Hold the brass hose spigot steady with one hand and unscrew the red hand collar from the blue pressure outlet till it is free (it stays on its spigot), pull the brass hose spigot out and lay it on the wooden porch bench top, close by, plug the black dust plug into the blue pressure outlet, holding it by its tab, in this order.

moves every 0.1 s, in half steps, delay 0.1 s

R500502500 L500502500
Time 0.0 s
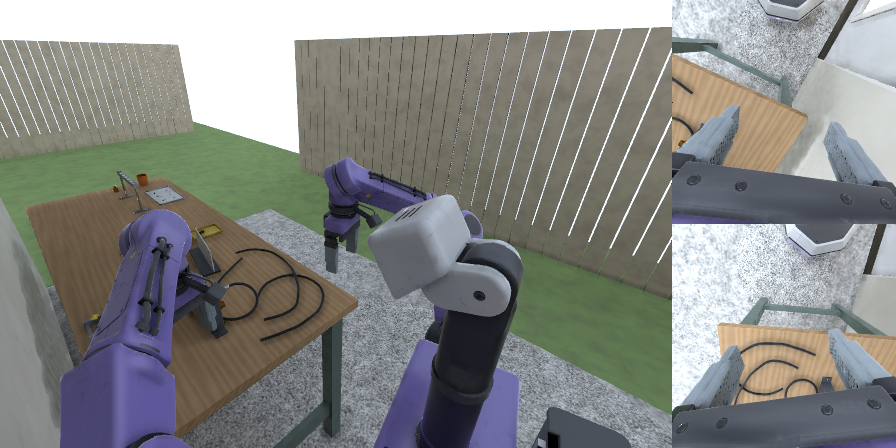C528 R507621417500600500452500412094e581605428 L438621349500600500452500412094e468578272

R500496500 L500498500
R500484500e500482500 L500484500e500482500
R500466500e500462500 L500466500e500464500
R502448499e499446498 L500448500e500448500
R502436499e499436496 L502436499e503444503
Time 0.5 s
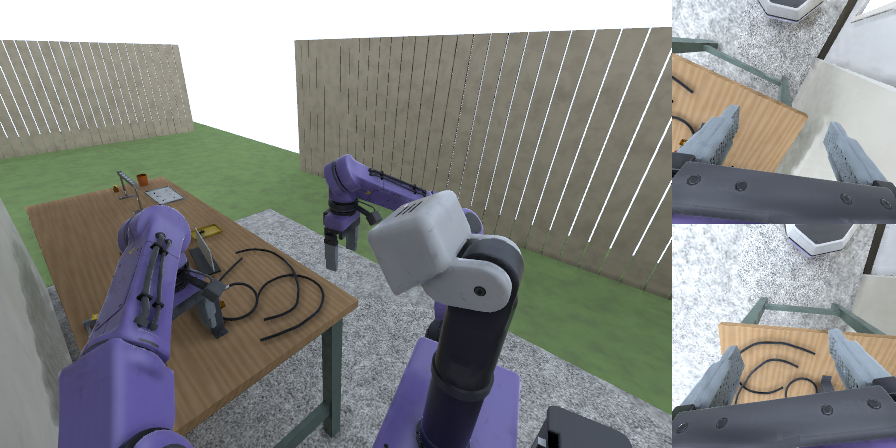C528 R507618418500600500452500412094e581602427 L437618349500600500452500412094e468576272

R502436499e499436496 L502438499e504444502
R500442500e500440497 L500442500e504444502
R500450500e500444500 L499450498e500446500
R500452500e500446500 L499450498e500446500
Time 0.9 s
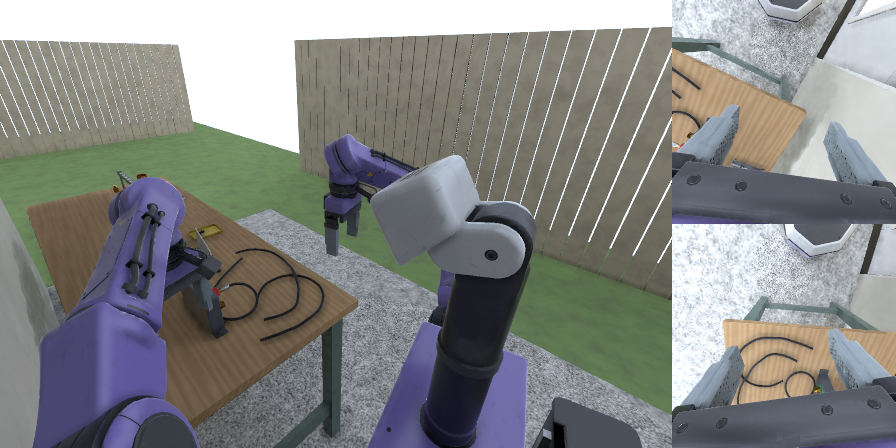C528 R508606417500600500452500412094e581589427 L438606349500600500452500412094e468564272

R500458500e500452503 L500456500e497448497
R499470498e501464504 L500470500e497456497
hold
L500500500
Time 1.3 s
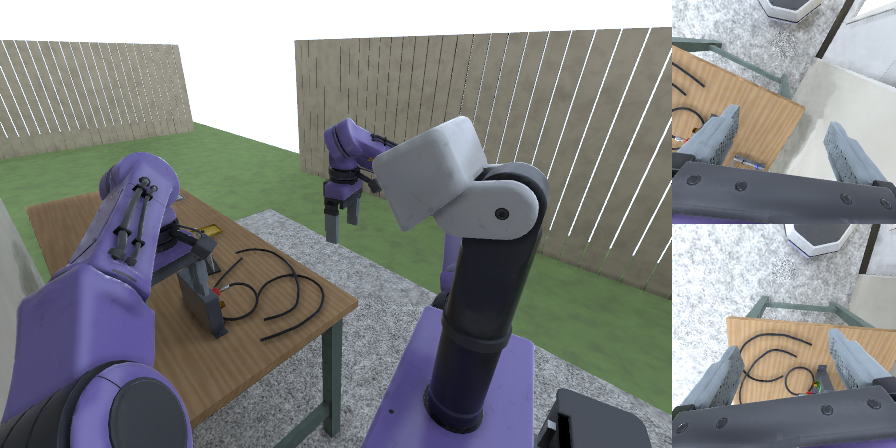C528 R507599417500600500452500412094e581583427 L437600349500600500452500412094e468558272

hold
R500502500
hold
hold
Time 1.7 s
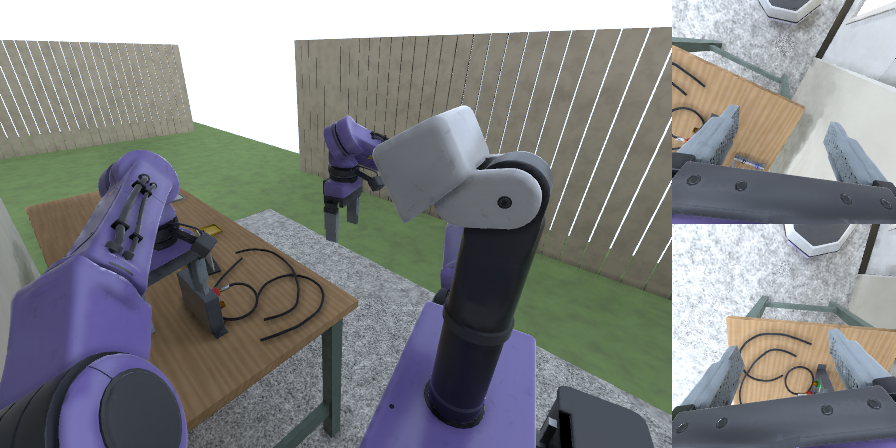C528 R507599417500600500452500412094e581583428 L437600349500600500452500412094e468556272

hold
B500500495
B500500488
B500500478
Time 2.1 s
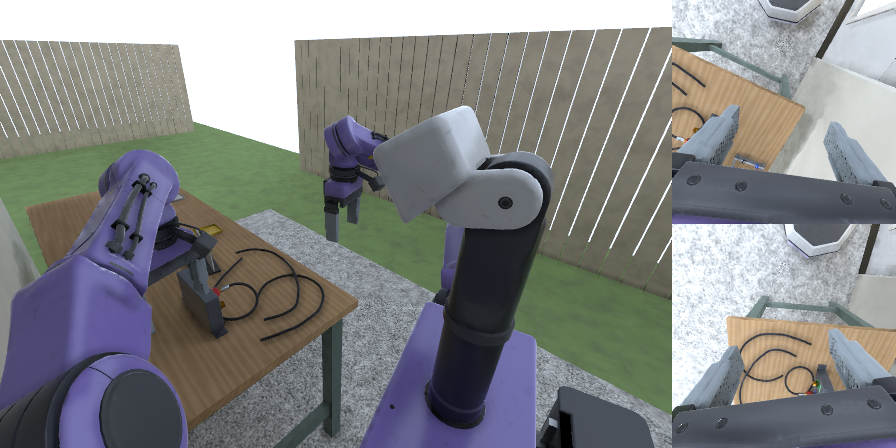C528 R508599418500600500452500412094e583583427 L438599350500600500452500412094e468556273

B500500470
B500500462
R504502502 B500500455
L501502502 B500500447
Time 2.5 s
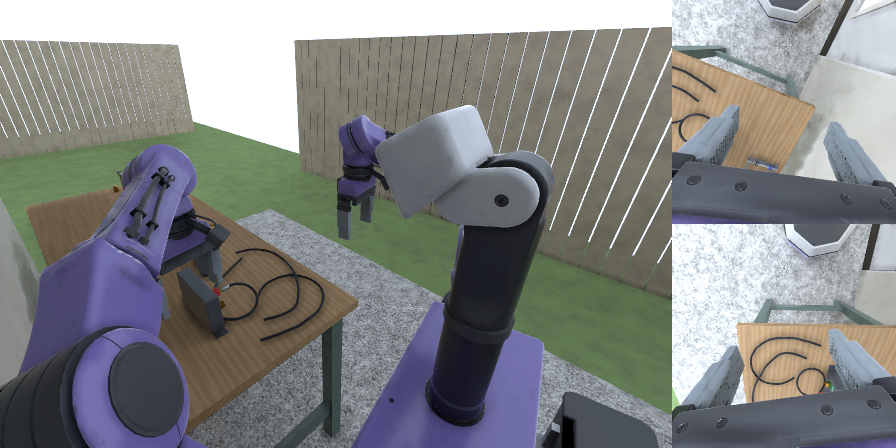C528 R519599421500600500444500417094e596583423 L443599360500600500444500417094e465556281

B500500440
B500500434
B500500429
L503500500 B500500425
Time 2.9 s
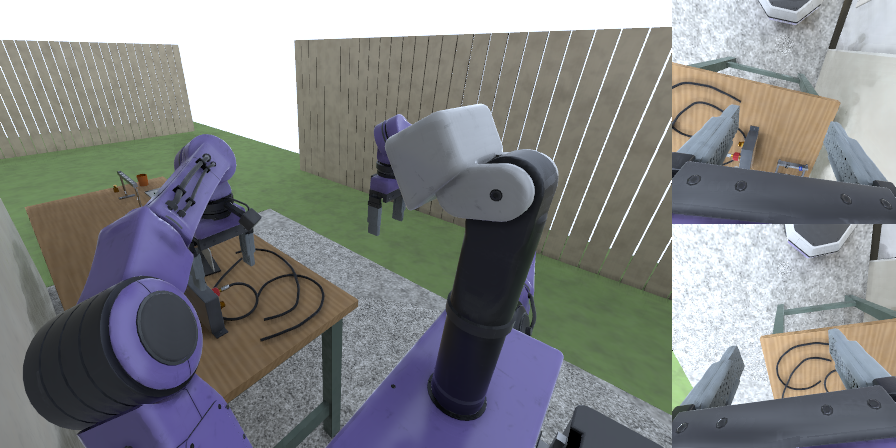C528 R537599425500600500432500427094e612583416 L452599376500600500432500427094e463556293

B500500421
B500500418
R502502499 B500500415
B500500414
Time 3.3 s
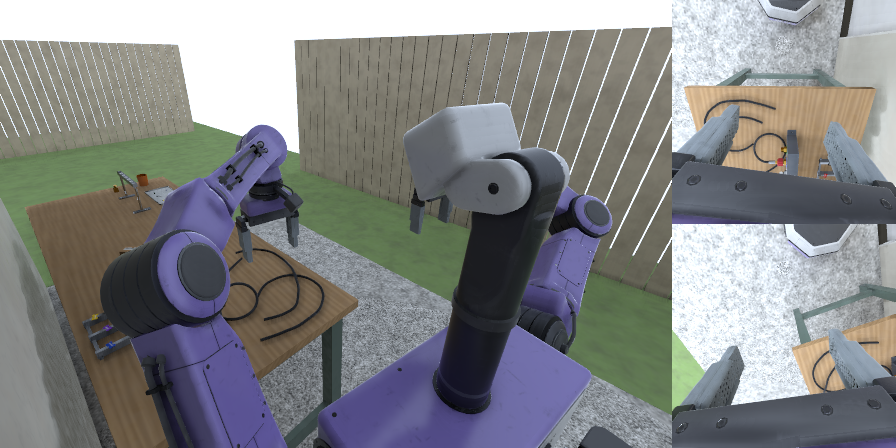C528 R565599425500600500417500444094e636583399 L472599396500600500417500444094e463556313

B500500413
B500500413
B500500414
B500500416
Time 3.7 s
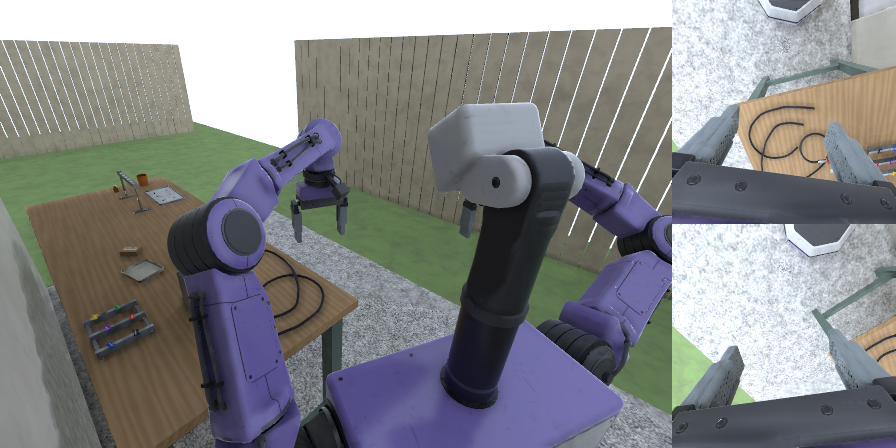C528 R595599417500600500406500466094e657583375 L497599413500600500406500466094e468556335

B500500420
B500500423
B500500428
B500500433
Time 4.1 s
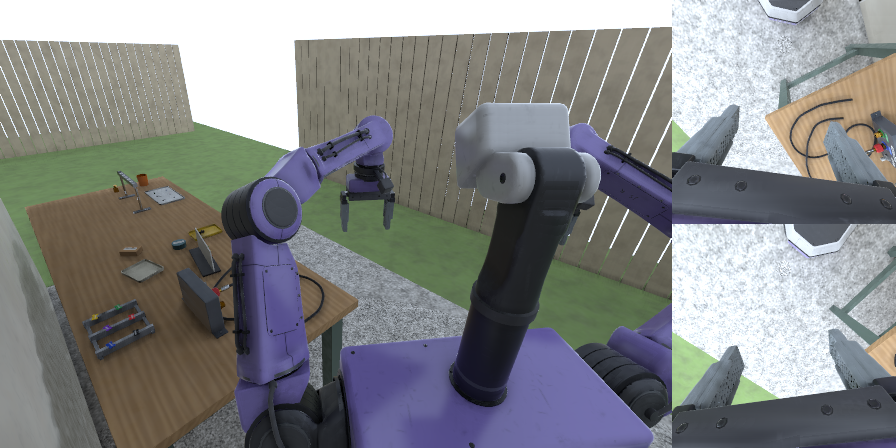C528 R621599404500600500401500489094e671583348 L525599422500600500401500489094e478556353

B500500439
B500500445
L497502500 B500500452
R498500501 B500500460
